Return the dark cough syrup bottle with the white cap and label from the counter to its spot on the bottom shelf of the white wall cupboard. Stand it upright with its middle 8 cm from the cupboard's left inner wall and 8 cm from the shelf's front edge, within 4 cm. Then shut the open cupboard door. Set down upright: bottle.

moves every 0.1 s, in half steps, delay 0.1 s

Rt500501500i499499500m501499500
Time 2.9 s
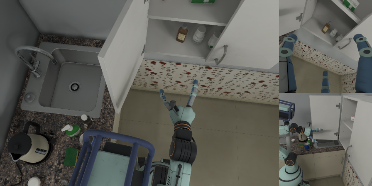C570 R549707325512534593599495490142t500418647i571541647m429541647e525710186

Rt500504499i495497501m505497501
Ri480488506m520488506
Rt500505500i480488505m520488505
Rt500505501i479488504m521488504
Ri479488501m521488501
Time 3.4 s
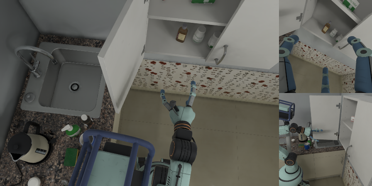C570 R549707325512534593599495490121t500423646i556532651m444532651e525710186

Ri479489499m521489499
Ri480489498m520489498
Ri484491496m516491496
Ri488493496m512493496
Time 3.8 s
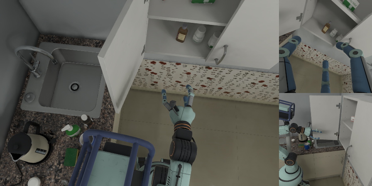C570 R549707325512534593599495490081t500427647i531518652m469518652e525710186

Rt500499499i492495496m508495496
hold
hold
R488510495496494499500t500499500
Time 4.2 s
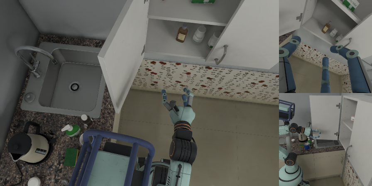C570 R549707325512534593599495490062t500426646i519511647m481511647e525710186

R472520492489488499500
R459530487484482496500
R451540481480476496500
R444546479478472496500
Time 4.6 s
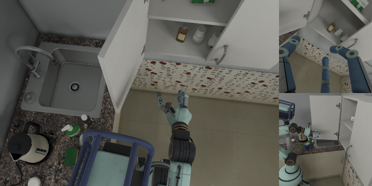C570 R542712323503542591600492501062t500425646i518510647m482510647e534710183

R437548479478472496500
R439550477480470498500
R439552477480468498500
R432552475480468496500
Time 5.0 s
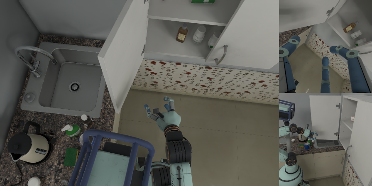C570 R531722319487554583597491521062t500425646i518510647m482510647e546711183

R432552475482468495500
R431554473482468497500
R427554472484466496500
R422558471486466496500
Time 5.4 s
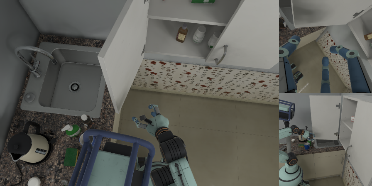C570 R516734313471565570589492544062t500425646i518510647m482510647e566710190

R422560471489466497500
R420562472489466497500
R419564472491468497500
R418564479493472496500
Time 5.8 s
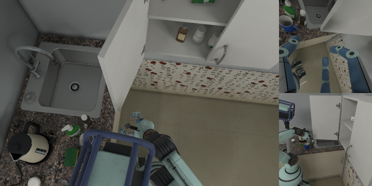C570 R499747306458572555575494566062t500425646i518510647m482510647e579707204

R420564484494474495500
R421568495495478497500
R425570506498484499500
R428572517498490499500
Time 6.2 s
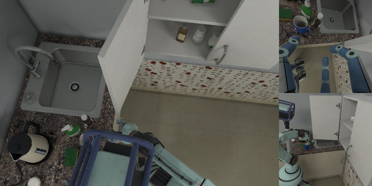C570 R481762302451576542561495579062t500425646i518510647m482510647e578700222

R428574526498492501500
R432576531501494502500
R435576534502494506500
R439574539503494510500
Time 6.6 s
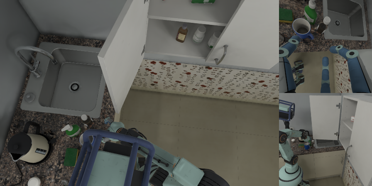C570 R463780308449577538555495584062t500425646i518510647m482510647e556691243

R442574544505496511500
R451568546507496517500
R463560543506496519500
R479544534503496518500
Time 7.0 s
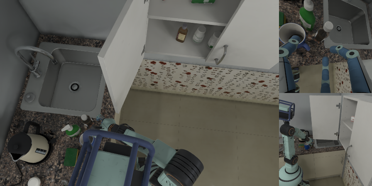C570 R452794316442572538552497585062t500425646i518510647m482510647e540690255

R489530526505496515500
R496514514503498510500
hold
R501500502
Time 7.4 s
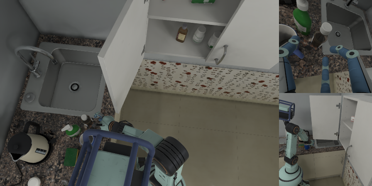C570 R448801321434565538550500587062t500425646i518510647m482510647e531692264

hold
hold
hold
R490512509502502499500
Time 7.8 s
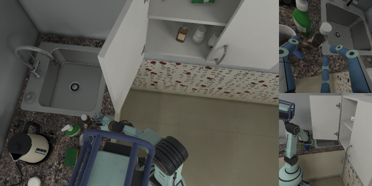C570 R448801321433564538550500587062t500425646i518510647m482510647e531692264

R479526519502504499500
R470536526500504500500
R470536524500504500500
R469536522500504500500
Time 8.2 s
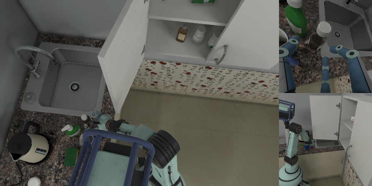C570 R443807325435564540552500585062t500425646i518510647m482510647e525694270

R470534519500504500500
R472530517
R474526510
R481516506
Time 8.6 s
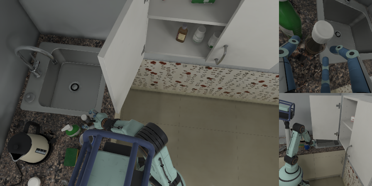C570 R437814329436564541554500584062t500425646i518510647m482510647e516699278

R489510503
R494506502
hold
hold
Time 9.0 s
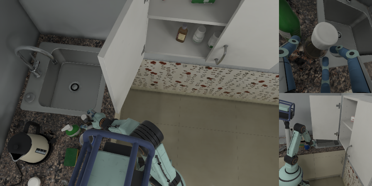C570 R434816330435564541554500584062t500425646i518510647m482510647e512701280

hold
Rt500516500i496498500m504498500
hold
Rt500514500i496498500m504498500
Rt500504500i495497500m505497500
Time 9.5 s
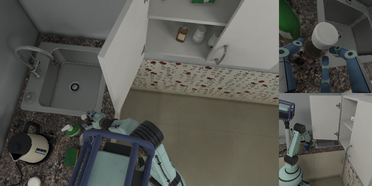C570 R434816330435564541554500584049t500439647i515509647m485509647e512701280

Rt500502500
Ri495497500m505497500
Ri495497500m505497500
Rt500507500i496497497m504497497
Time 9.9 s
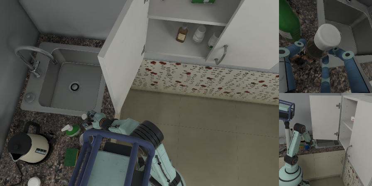C570 R434816330435564541554500584041t500441647i511507647m489507647e512701280

Rt500514500i489493493m511493493
Rt500521498i483490487m517490487
Rt500522498i483488488m518488487
Ri485488489
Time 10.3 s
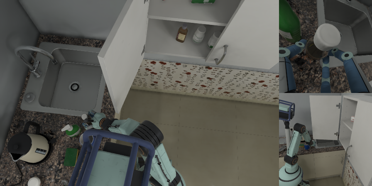C570 R434816330435564541554500584035t500444646i507506645m492507645e512701280

Ri487488489m516487488
Rt500520498i487488490
hold
R506490500501504502500
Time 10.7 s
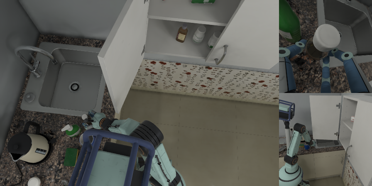C570 R434816330435564541554500584034t500444646i507506645m492506645e512701280

R519474501501512504500i488487490m515487488
R539462505502520506500
R562456511501524504500
R580464524501528502500m514486489
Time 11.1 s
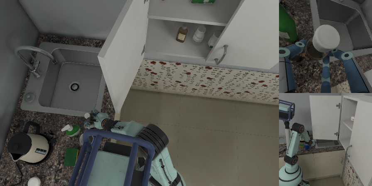C570 R443809331440562550564501577034t500444646i507506645m492506645e519697274

R592480535500530500500
R595494545499528496500
R593500551499526496500i489487491
R590500555497524497500
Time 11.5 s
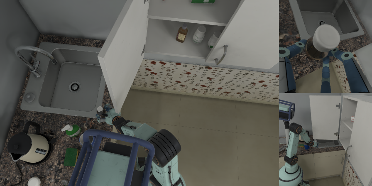C570 R460807339450563560577500564034t500444646i507506645m492506645e526695271

R591500554497524497500
R593498553499524496500m513485489
R596496548499524498500
R599490543500524500500t500520498i490487491
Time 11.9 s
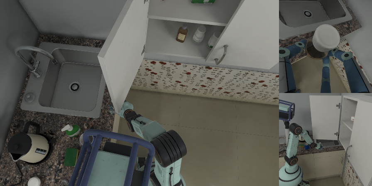C570 R480807351462565566587500550034t500443646i507506645m492506645e531694270

R601484538500524500500
R600474533500522500500
R596464528502522499500
R588450522502524499500i491487492m512486490
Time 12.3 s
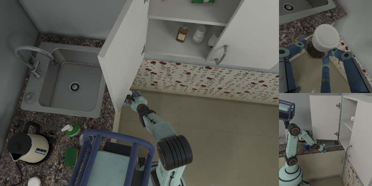C570 R505801360475564572594500533034t500443646i507505645m492505645e537692265

R577432521502522499500
R565418522500520500500
R554410521500518500500
R544402522500514500500
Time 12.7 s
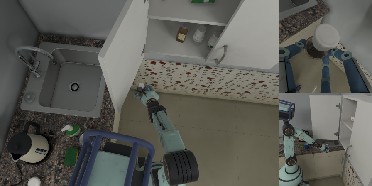C570 R518788363484564575598500520034t500443646i507505645m492505645e540690254

R539396524500514500500i492488492m511485490
R535398525500514500500
R531400526502512499500
R528400529502510499500i493488493
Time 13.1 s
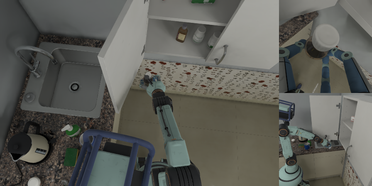C570 R526765369492565576599500511034t500442646i507505645m492505645e541689243

R525402534500510500500
R523404543500510500500
R522410552500512500500i493488494m510485491
R521424556502510501500
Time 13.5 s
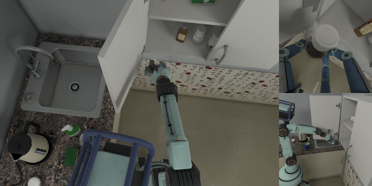C570 R531744377498565576600500503034t500442646i507504645m492505645e541689243

R519446555502508501500
R513468542502506499500
R506486519
hold
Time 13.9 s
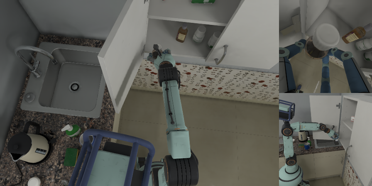C570 R535734387502565576600500498034t500442646i508504645m492505645e540690252

hold
hold
R506496519498502501500i494488494m509485491
R512494538496506501500
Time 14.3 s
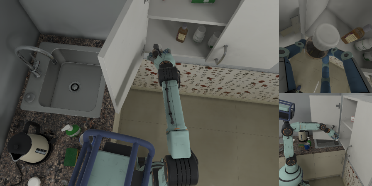C570 R535734387502564577600500498035t500442646i507504645m492505645e540690252

R517496556498506501500
R518496566501506502500
R517498570501506502500
R516500573502506499500
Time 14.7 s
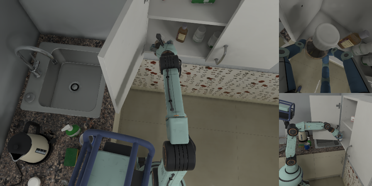C570 R539733400505566575600501493035t500442646i508504645m492505645e539692264

R513502571504506499500
R513500571504506499500
R512502567502506499500
R510506560501506502500
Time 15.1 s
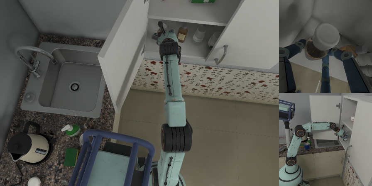C570 R542733416509565575599500489035t500442646i508504645m492505645e539697280

R508508546501506502500
R507510529500504500500
R502504514
hold
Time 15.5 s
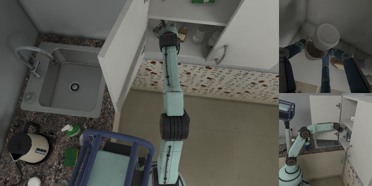C570 R543736425511566574599500485035t500442646i508504645m492505645e538703292

R499498498
hold
hold
R499502498
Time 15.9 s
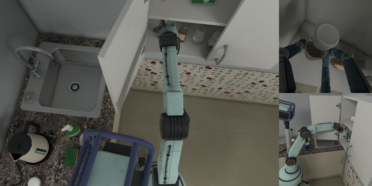C570 R543736425511565575599500485035t500442646i508504645m492505645e538704292

R499508498
R499510498
R500510500
R500508500
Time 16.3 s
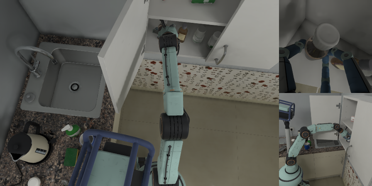C570 R543738425511565575599500485035t500442646i508504645m492505645e538703292

R499510498
R499510498
R500498500
Ri494487494m508485492
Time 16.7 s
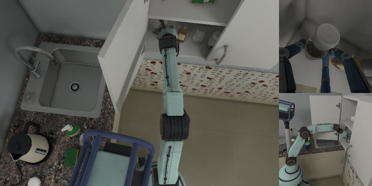C570 R543739425511565575599501485035t500442646i508504645m492505645e538703292

hold
hold
hold
hold
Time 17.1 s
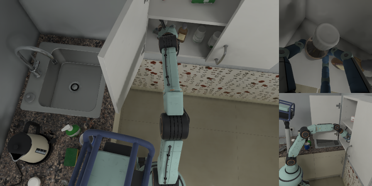C570 R543739425511565575599500485035t500442646i508504645m492505645e538703292

Rt500491500i504503500m496503500
Rt500488499
Rt500485497i504503500m496503500
Rt500489498i505502500m496503500
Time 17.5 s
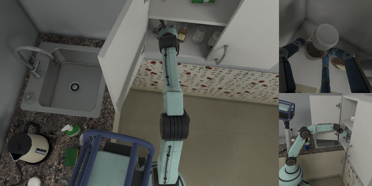C570 R543739425511565575599500485045t500433646i510506645m489506645e538703292

Rt500496500i505501499m495502499
Ri505502499m495502499
Rt500499501i504502499m495502499
Rt500499501i505503500m495503500
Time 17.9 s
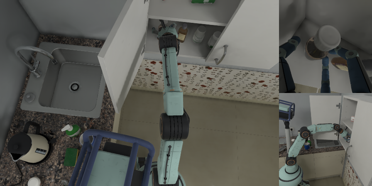C570 R543739425511565575599500485057t500426645i516508644m484509644e538703292

Ri507504501m493504501
Rt500499501i508505502m492505502
Ri508505502m492505502
Rt500498500
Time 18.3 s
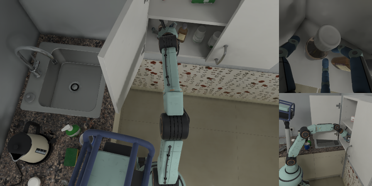C570 R543739425511565575599500485072t500424646i524514646m475514646e538703292

R499500496
R499498475498496494500t500499500
R497494449498490488500i501501500
R495490420499486484500
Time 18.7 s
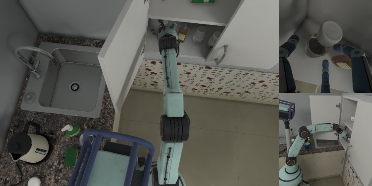C570 R543738420511565575599496489077t500423646i527515646m473516646e538700286

R493490402499484482500
R492490396497484482500
R488490397497484482500
R482490397499482482500
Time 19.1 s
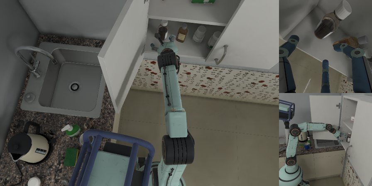C570 R542736401511564576599484499078t500423646i528516646m473516646e539693270

R477492396499482484500
R471492398500482487500
R468492399501482489500
R466492402501482489500
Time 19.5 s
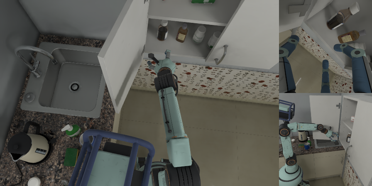C570 R536734378508562578595472512078t500423646i528516646m473516646e541689246

R462492401501480489500
R458492402502480491500
R454492401502478493500
R452492404505476494500
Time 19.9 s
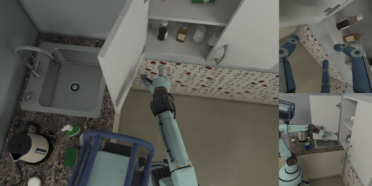C570 R528733357502559581590464524078t500423646i528516646m473516646e546691224

R451492406505474496500
R447492407506472498500
R443492408506470498500
R441492413506468500500
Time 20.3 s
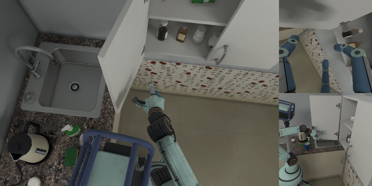C570 R517731336487555583583460539078t500423646i528516646m473516646e560699208

R439492416507466502500
R440492424505464503500
R437492431505464503500
R430490435507462504500
